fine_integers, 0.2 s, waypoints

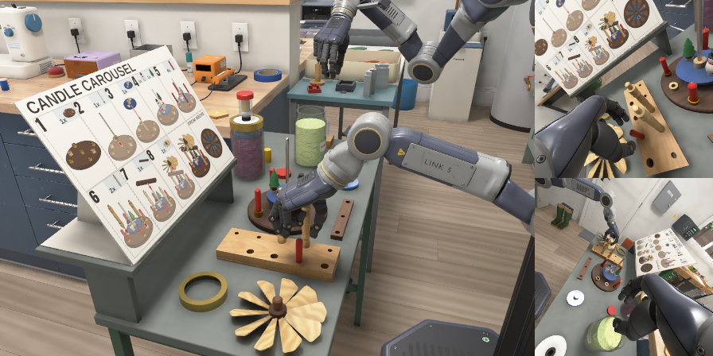R 453 -231 1083, 3 6 -100, 33 94 6, 33, tips 14 23 124, 24 71 125, 7 71 125, -10 40 66, -22 39 59. L 460 251 901, 0 0 -100, -100 -4 0, 36, tips 15 -21 125, 23 -72 126, 6 -72 126, -10 -40 66, -21 -39 59. Base. Camera 350 927 1380, 22 -85 -47, -97 -23 -2
45264,-23053,108288,5230,30802,934,3307,1436,2275,12410,2384,7072,12532,661,7091,12517,-1014,4022,6584,-2160,3905,5921,46046,25116,90077,22650,-21762,5,3613,1468,-2117,12468,2344,-7212,12560,638,-7250,12566,-972,-4024,6562,-2114,-3884,5918,0,0,0

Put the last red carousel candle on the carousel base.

45257,-23064,108289,5230,30802,919,3290,1458,2215,12416,2379,7036,12528,659,7094,12514,-1017,4025,6592,-2085,3941,5895,46081,25047,89235,22650,-21757,7,2908,1468,-2717,12468,2344,-6612,12560,638,-6649,12566,-978,-4033,6556,-2133,-3915,5913,10,-5,-1
